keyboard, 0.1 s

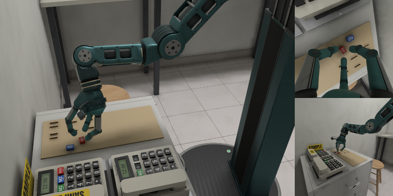R -210 642 709, -32 94 -12, -75 -17 64, 33, tips 0 -25 152, 21 12 153, -22 12 153. Base. Camera 696, 0 58 81, 100 0 0

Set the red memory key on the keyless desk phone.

> x1
